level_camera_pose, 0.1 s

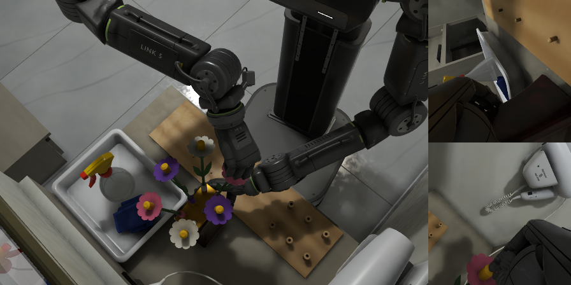R -7 810 281, -21 96 -19, 59 -3 -80, 0, tips 17 37 68, 15 39 104, 5 36 63, -8 34 55, -18 32 50. L -82 1081 269, -52 46 -72, 81 0 -59, 51, tips 13 -5 105, 17 -68 105, 3 -69 106, -10 -70 102, -22 -84 88. Base. Camera 1912, -6 92 38, 100 6 0
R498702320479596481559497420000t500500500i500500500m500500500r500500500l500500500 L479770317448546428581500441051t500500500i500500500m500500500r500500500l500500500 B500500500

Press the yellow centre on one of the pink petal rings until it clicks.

R499697319480597484557499418000i499505501m500500499l500501500 L479770317448546428581501441037t503463492i500522496m501512497r500506499l500502501
